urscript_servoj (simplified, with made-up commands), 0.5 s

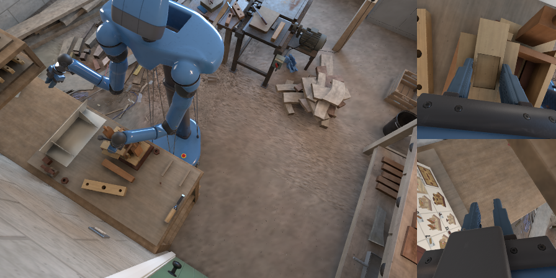R joints 67 11 129 20 -96 -41, 343 -628 1147, 57 -46 -68, -36 -89 30, 24. L joints -31 15 108 18 -102 137, 467 -93 1026, 13 -43 -89, -98 -17 -6, 44. Torso joints 762. Base. Camera 678 622 2443, -37 -15 -92, -49 87 5
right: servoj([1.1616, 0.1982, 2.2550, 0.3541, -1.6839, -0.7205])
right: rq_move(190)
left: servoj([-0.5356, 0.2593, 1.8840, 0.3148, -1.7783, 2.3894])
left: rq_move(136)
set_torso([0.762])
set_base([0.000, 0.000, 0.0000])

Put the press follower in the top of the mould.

right: servoj([1.1604, 0.1983, 2.2540, 0.3531, -1.6830, -0.7204])
left: servoj([-0.6186, 0.1340, 1.9667, 0.3621, -1.8159, 2.3326])
left: rq_move(164)
set_base([0.000, 0.000, -0.0002])
